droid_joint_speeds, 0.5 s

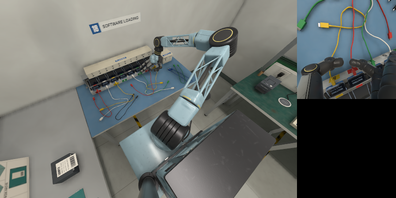R joints 77 66 67 98 -52 65 -60, 629 -335 881, -2 23 -97, 43 88 20, 14, tips 0 -20 158, 30 123 158, 0 18 160, -30 124 157. Torso joints 494. Base. Camera -3 163 1631, 44 -31 -85, -57 -82 0

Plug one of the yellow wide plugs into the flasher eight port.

[0.12, -0.36, -0.23, 0.41, -0.01, -0.57, 1.22, 0.91, 0.000, 0.000, 0.000, 0.000, 0.000, 0.000, 0.000, 0.000, 0.000, 0.000, 0.000, 0.000, 0.001, 0.000, 0.000, 0.000]
